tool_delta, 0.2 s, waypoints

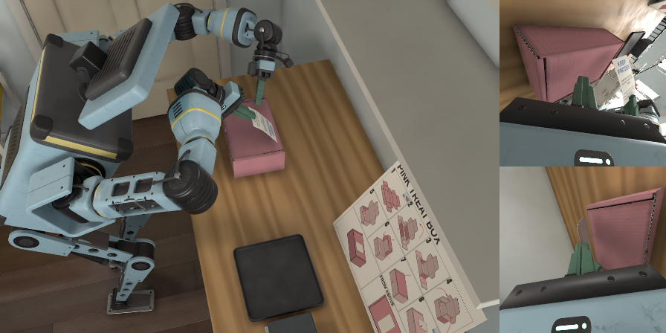R -29 1066 967, 70 71 13, -69 71 -15, 0. L -7 1146 1100, -17 66 -73, 21 -70 -68, 0. Base. Camera 1271, -2 80 59, 100 3 0

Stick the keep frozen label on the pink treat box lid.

R464505501500500500501 L500500500 B500500500
